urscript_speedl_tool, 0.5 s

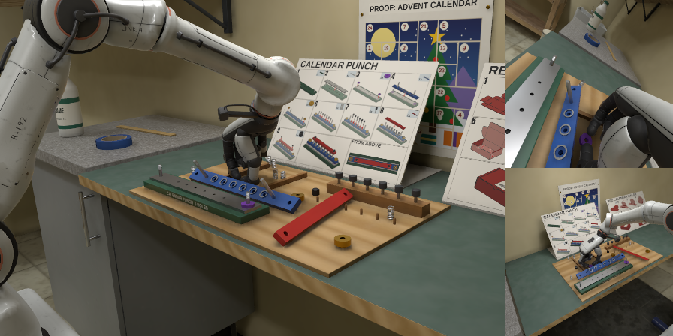R -42 360 1111, -2 100 5, -45 -6 89, 6, tips 24 45 155, 26 84 157, 9 62 97, -14 57 87, -30 57 78. Base. Camera 1229, -1 28 96, 100 5 0

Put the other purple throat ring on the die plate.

speedl(in_tool([0.020, 0.015, -0.066, 0.00, 0.00, 0.00]), a=5)
rq_move(255)
set_thumb([0.000, 0.004, -0.002])
set_index([0.001, -0.006, -0.003])
set_middle([0.000, 0.002, -0.012])
set_ring([-0.002, 0.003, -0.008])
set_little([-0.002, 0.002, -0.009])
set_base([0.000, 0.000, 0.000])
